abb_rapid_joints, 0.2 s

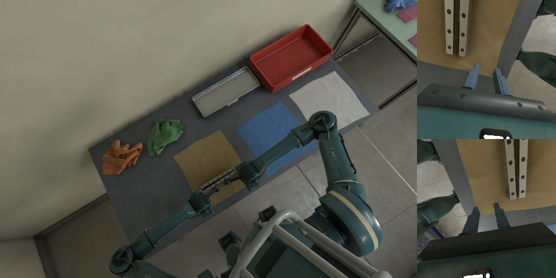R joints 73 33 -103 121 -114 79 2, 317 -85 30, 0 0 -100, 100 0 0, 32. L joints 65 41 -95 123 -117 83 -6, 318 122 28, 0 -1 -100, -100 0 0, 32. Torso joints 462. Base. Camera 220 53 1133, 30 -8 -95, -51 -85 -9
T_ROB_R: MoveAbsJ [73.0,32.5,-102.9,120.5,-113.9,78.9,2.0], vmax, fine, tool0;
T_ROB_R: g_MoveTo 32.5;
T_ROB_L: MoveAbsJ [64.8,41.1,-94.6,123.0,-117.3,82.5,-5.9], vmax, fine, tool0;
T_ROB_L: g_MoveTo 31.8;
Set_torso [462.2];
Set_base [0.0,0.0,0.0];

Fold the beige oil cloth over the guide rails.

T_ROB_R: MoveAbsJ [71.9,32.5,-103.7,119.6,-115.3,78.0,1.7], vmax, fine, tool0;
T_ROB_L: MoveAbsJ [63.8,40.8,-95.2,122.1,-118.7,81.6,-6.1], vmax, fine, tool0;
